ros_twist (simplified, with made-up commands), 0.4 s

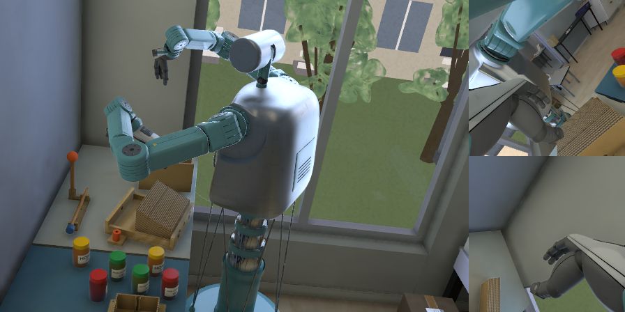R 507 -62 1190, -5 -4 -100, 82 -57 -2, 53, tips 15 13 125, 21 81 125, 4 81 125. L 278 278 1035, -21 -11 -97, 94 25 -23, 55, tips 15 -12 124, 21 -81 125, 4 -82 125. Base. Camera -603 1607 1941, 36 -81 -46, -87 -47 14

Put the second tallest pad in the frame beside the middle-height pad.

right_twist: {linear: {x: 0.000, y: 0.000, z: 0.000}, angular: {x: 0.00, y: 0.00, z: 0.00}}
right_gripper: {position: 0.053}
right_thumb: {thumb_x: 0.000, thumb_y: 0.000, thumb_z: 0.000}
right_index: {index_x: 0.000, index_y: 0.000, index_z: 0.000}
right_middle: {middle_x: 0.000, middle_y: 0.000, middle_z: 0.000}
left_twist: {linear: {x: 0.024, y: -0.050, z: -0.013}, angular: {x: 0.04, y: -0.03, z: 0.40}}
left_gripper: {position: 0.057}
left_thumb: {thumb_x: 0.000, thumb_y: 0.000, thumb_z: 0.000}
left_index: {index_x: 0.000, index_y: 0.000, index_z: 0.000}
left_middle: {middle_x: 0.000, middle_y: -0.003, middle_z: 0.000}
cmd_vel: {linear: {x: 0.000, y: 0.000}, angular: {z: 0.000}}
